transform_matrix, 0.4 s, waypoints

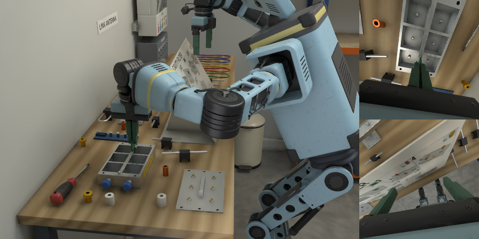R 379 52 1134, 0 0 -100, 0 -100 0, 110. L 413 511 955, 2 0 -100, 96 28 2, 3. Base. Camera -149 1353 1468, 40 -82 -41, -90 -43 -1
right matrix: 1.000 0.000 0.001 0.379 0.000 -1.000 0.000 0.052 0.001 0.000 -1.000 1.134; gripper: 0.110
left matrix: -0.280 0.960 0.021 0.413 0.960 0.280 0.005 0.511 -0.001 0.021 -1.000 0.955; gripper: 0.003
base: 0.000 0.000 0.000

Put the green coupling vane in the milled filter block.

left matrix: -0.280 0.960 0.020 0.414 0.960 0.280 0.005 0.510 -0.001 0.021 -1.000 0.944; gripper: 0.000
